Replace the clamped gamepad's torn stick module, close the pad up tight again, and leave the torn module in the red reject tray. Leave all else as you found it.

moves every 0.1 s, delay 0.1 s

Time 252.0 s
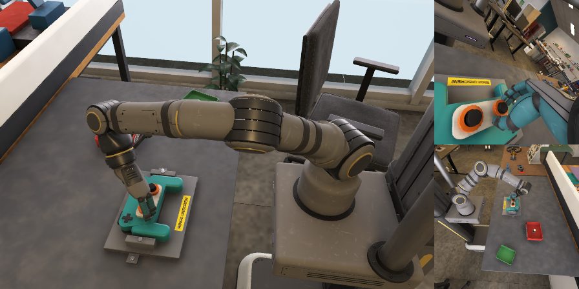C544 R463659356500600500553500415030t513518605i520560606m505560605e517593350

R500500501500499500500t500499500m500495500
Rt500504499i500495499m500498499
R500500501t501512497i499491498m500495497
Rt501520495i499488497m500492496
Rt502520494m500491496
Rt502520494i499487497m500491497
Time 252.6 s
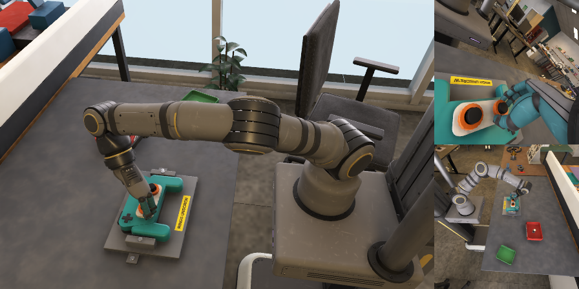C544 R463659356500600500555500416026t513520604i520558606m505557605e517593350

hold
hold
hold
hold
R501500501500516500500
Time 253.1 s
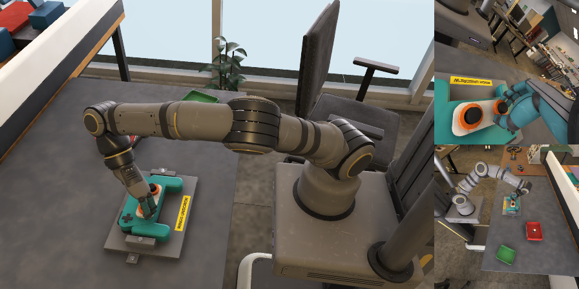C544 R463659356500600500554500416025t513520604i521558606m505557605e517593350

R501500501500534500500
R501500501500555500500
R500499501500569500500
R500499501500578500500t505521494
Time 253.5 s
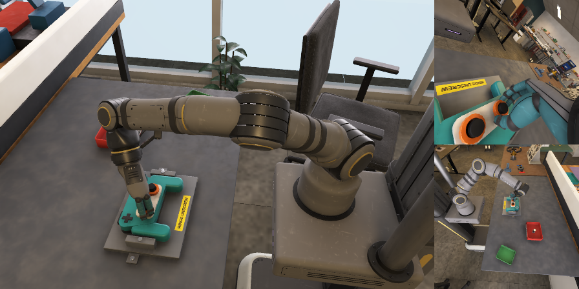C544 R463659356500600500513500401025t511519604i521557606m506557605e523587348

R501500501500582500500e552467477
R501500501500584500500
R502500500499585500500
R502500500499585500500
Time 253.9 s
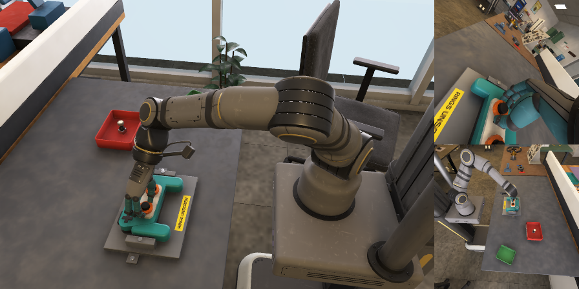C544 R463659356501600501432501426025t512519604i522557606m505557605e538578341

R502500500500584501500
R500500501500581501500t508521494i495490496e548526443
R498500504501576502500
R497499506502573502500t506515495
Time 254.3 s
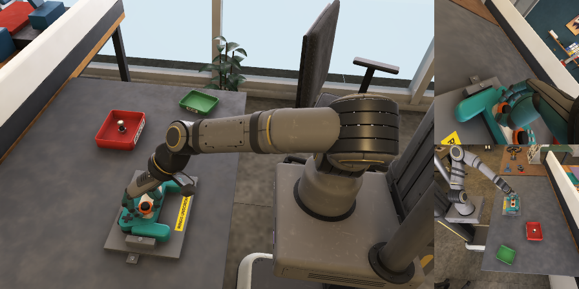C544 R464659354502600499400502502019t516525603i521553604m506561605e554582326

R498499506502571502500t498515495i498492498m499485497
R500500504502572501500t493514496m500487497e500587454
R501501504502576500500e486564475
R502501504502581499500t493515495m500487496e468533496
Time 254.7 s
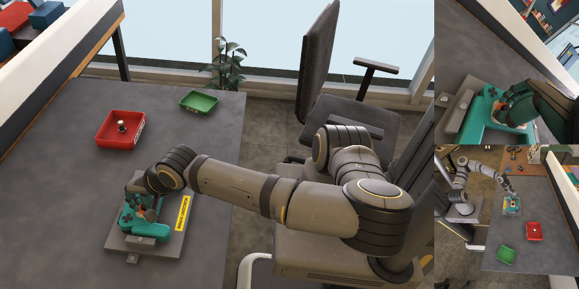C544 R462659354500600498428501569019t517525604i521553605m506560606e556605310

R503502504502584499500e453506513
R504502504503586499500e442494525
R505501504502587499500e434494535
R506501502502585498500t499516494e432496544
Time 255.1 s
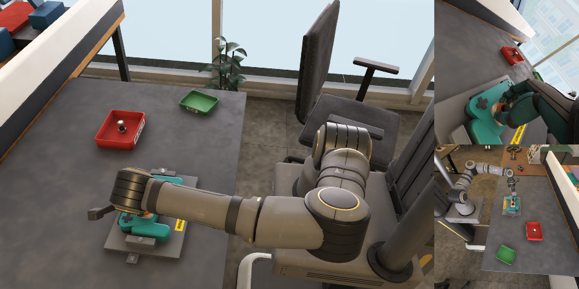C544 R462659355499600499507501600020t515525604i521553605m506561605e541606315

R506501501501577498500e438497548
R506500499500564498500t499511496i498494498m499490497e450495546
R505500498500543498500t498503500i499498500m500498500e468496534
Rt497500500i500501500m500501500
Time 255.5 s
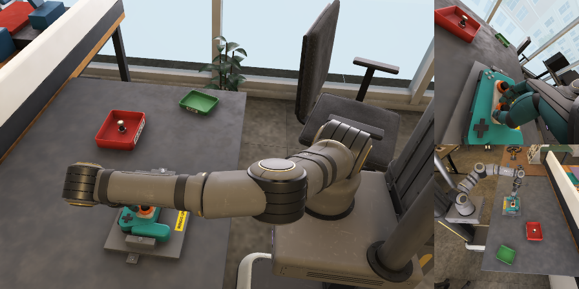C544 R462659357499600501571500570021t519524604i521554605m506560605e524605329

Rt496499500i500501500m501502500
Rt496499500i500501500m500503500
Rt496498500i499501499m500503500
Rt496494500i500507499m500507500
